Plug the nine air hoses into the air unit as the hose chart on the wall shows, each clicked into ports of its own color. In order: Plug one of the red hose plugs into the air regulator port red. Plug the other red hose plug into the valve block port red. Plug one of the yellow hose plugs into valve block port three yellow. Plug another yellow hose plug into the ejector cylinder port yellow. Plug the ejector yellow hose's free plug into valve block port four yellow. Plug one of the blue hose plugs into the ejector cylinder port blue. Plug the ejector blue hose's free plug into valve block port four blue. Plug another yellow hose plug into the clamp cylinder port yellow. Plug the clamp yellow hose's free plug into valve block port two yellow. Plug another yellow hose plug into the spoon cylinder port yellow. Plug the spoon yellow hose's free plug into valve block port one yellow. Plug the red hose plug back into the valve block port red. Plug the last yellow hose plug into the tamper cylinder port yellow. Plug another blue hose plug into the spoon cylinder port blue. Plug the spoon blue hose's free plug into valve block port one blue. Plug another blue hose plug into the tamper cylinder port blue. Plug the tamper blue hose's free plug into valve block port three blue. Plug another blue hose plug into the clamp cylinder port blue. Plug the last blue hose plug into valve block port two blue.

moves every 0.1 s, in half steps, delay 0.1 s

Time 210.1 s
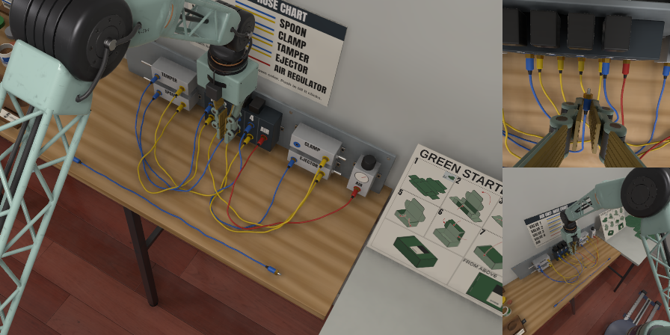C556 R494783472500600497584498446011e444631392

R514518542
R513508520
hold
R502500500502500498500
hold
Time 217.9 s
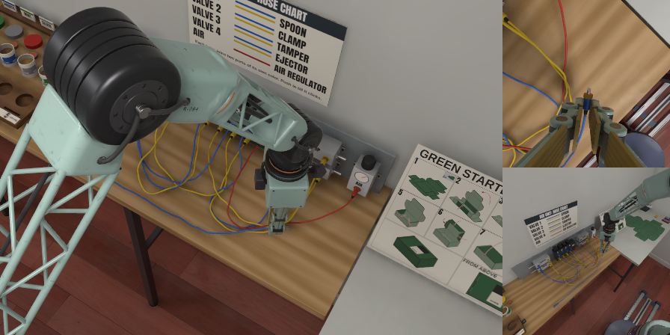C556 R526788410500600498515498401011e462619359

R512482588504448501500
R512482586502446500500
R512482586502446500500
R512482586504448501500
R512482586504448501500
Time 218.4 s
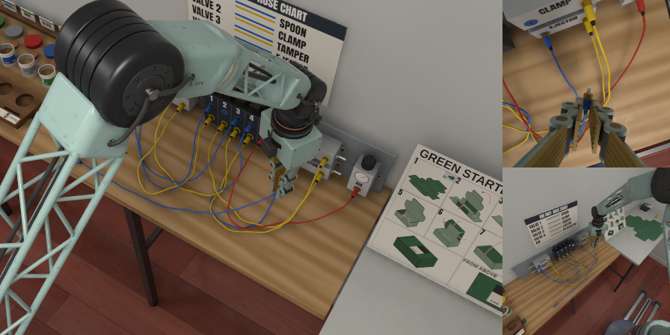C556 R529782433499600498560499420011e462626370

R514484587504448499500
R519498581502452498500
R521510571502460498500
R523516554504476499500
R519508535
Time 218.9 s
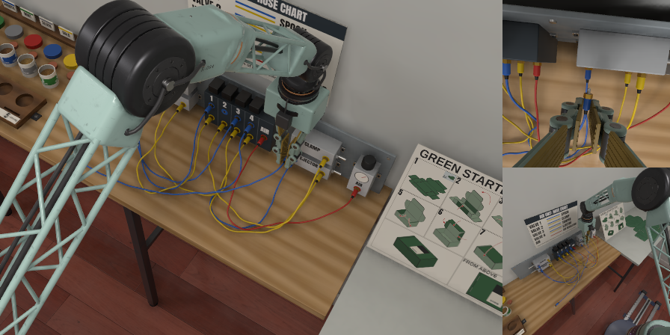C556 R534782452499600498586499449011e465635381

R512502518
hold
R500500500
R500500500500500500500
hold
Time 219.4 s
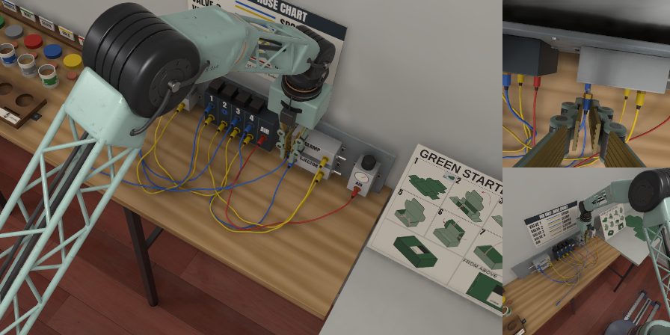C556 R535782455500600500586500449011e466636381

hold
hold
R501498504
R505498507
R505498509
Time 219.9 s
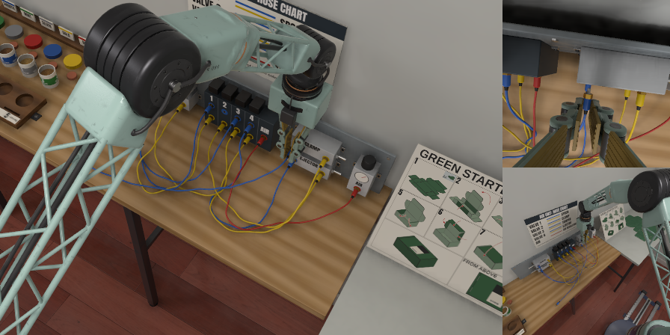C556 R536782455500600500586500449011e466637382

R505500509
R505500511
R509500511
R509500511
R510498515
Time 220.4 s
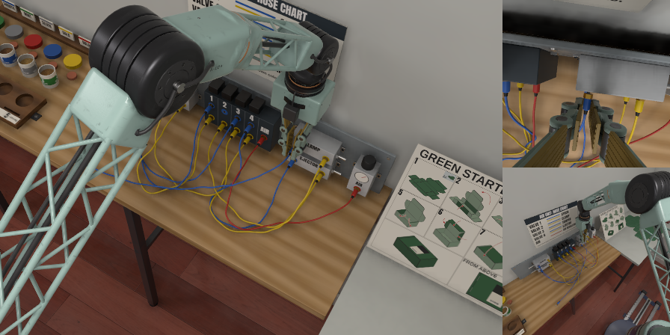C556 R537782458499600499586500449011e468639384

R510500515
R510500515
hold
hold
R502500502
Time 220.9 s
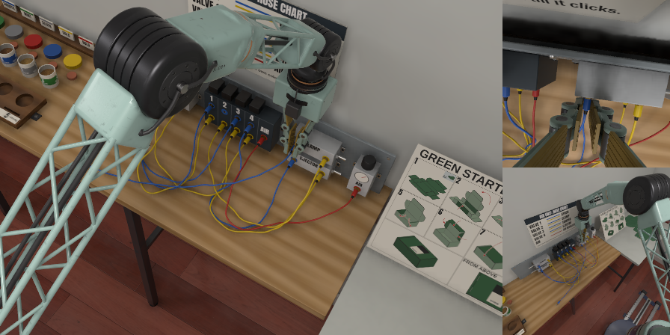C556 R538782459499600499586500449011e468640385

R498500498
R497498495
R497498495
hold
hold
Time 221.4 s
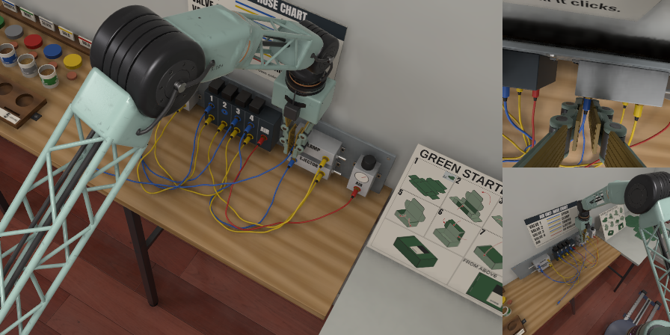C556 R538782459500600500586500449011e467639384

R498498498
R500498500500500500511
hold
hold
hold
hold
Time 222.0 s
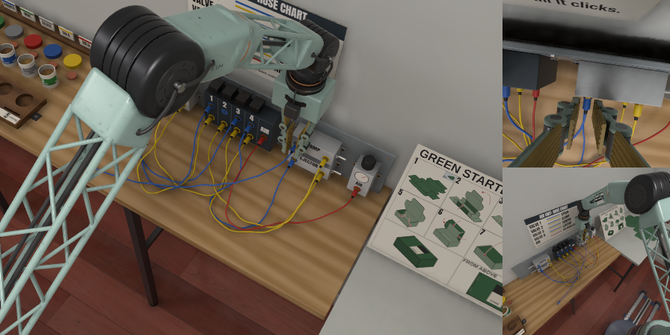C556 R538782459500600500586500449022e467639384

hold
R493484489500498500500
R483468477500496500500
R454466467500484500500
R423480469500472502500
R394498481498462502500
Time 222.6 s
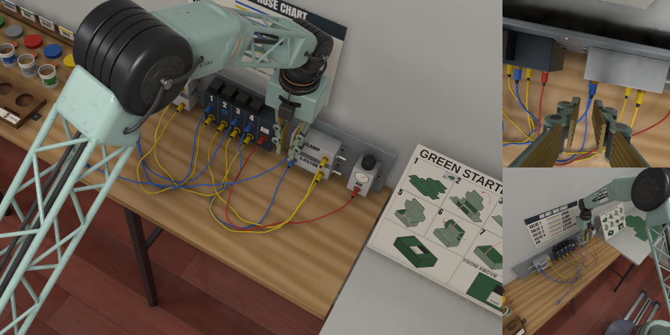C556 R529777453500600501591500459022e461630379

R377508497498456500500
R369520510498452502500
R369522510498452502500
R372524509497452504500
R372524509497452504500
